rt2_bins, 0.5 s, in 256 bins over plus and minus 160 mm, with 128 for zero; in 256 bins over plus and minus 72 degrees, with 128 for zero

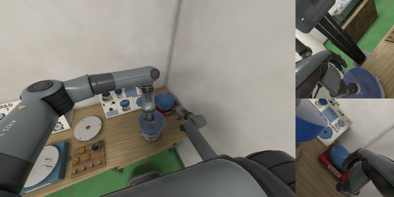R 468 -336 117, 30 -8 -95, 94 17 28, 46, tips 17 15 123, 26 78 124, 6 78 124, -13 40 67. L 429 -93 289, 6 -7 -100, 99 -15 7, 53, tips 16 -12 123, 27 -81 124, 6 -82 124, -13 -40 67. Base. Head -14 49. Camera 126 -19 770, 64 -16 -75, -25 -97 0

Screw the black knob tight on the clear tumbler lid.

0 128 128 128 128 128 128 132 128 128 128 128 128 128 128 128 128 128 128 128 117 158 136 118 126 161 95 128 129 128 128 125 128 128 125 128 128 128 128 128 128 128 128 128
